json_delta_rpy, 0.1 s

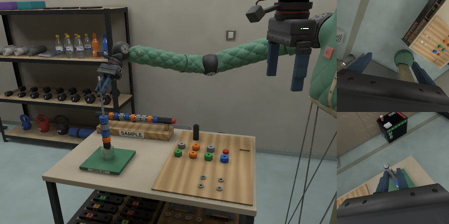R 1078 -178 1144, 45 55 -71, 77 -64 0, 21. L 574 444 1343, 0 0 -100, 0 -100 0, 110. Base. Camera 861 1014 1503, -6 -93 -37, -100 7 -2

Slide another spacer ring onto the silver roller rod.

{"right": {"position": {"x": -0.3, "y": -0.4, "z": -21.3}, "grip": 0.11}}
